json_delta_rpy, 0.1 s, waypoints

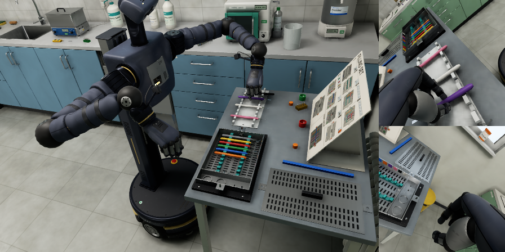R 460 -401 1083, 0 0 -100, 100 0 0, 6, tips 15 32 124, 15 61 125, 7 44 74, -10 40 66, -22 39 59. L 476 232 913, -1 3 -100, -17 99 3, 0, tips 15 -36 125, 16 -57 126, 7 -44 67, -10 -41 60, -21 -40 54. Base. Camera 913 -904 1707, -47 63 -61, 85 51 -13

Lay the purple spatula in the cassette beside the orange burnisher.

{"right": {"position": {"x": -0.4, "y": 0.1, "z": -0.3}, "rotation": {"roll": -0.1, "pitch": 0.1, "yaw": -0.5}, "grip": 0.07, "thumb": {"thumb_x": -0.2, "thumb_y": -0.7, "thumb_z": -0.1}, "index": {"index_x": -0.1, "index_y": 0.0, "index_z": 0.0}, "middle": {"middle_x": -0.1, "middle_y": 0.1, "middle_z": -0.8}, "ring": {"ring_x": -0.1, "ring_y": 0.0, "ring_z": 0.2}, "little": {"little_x": 0.7, "little_y": 0.1, "little_z": -0.4}}, "left": {"position": {"x": 1.4, "y": -9.5, "z": 19.5}, "rotation": {"roll": 0.2, "pitch": -0.4, "yaw": 0.2}, "thumb": {"thumb_x": 0.8, "thumb_y": -7.4, "thumb_z": -2.0}, "index": {"index_x": 1.4, "index_y": 6.8, "index_z": -2.3}, "middle": {"middle_x": 0.0, "middle_y": 0.0, "middle_z": -2.2}, "ring": {"ring_x": -0.1, "ring_y": -0.1, "ring_z": 0.3}, "little": {"little_x": 0.4, "little_y": 0.1, "little_z": 0.2}}, "base": {"forward": -0.1, "left": 0.0, "turn_left": 0.1}}
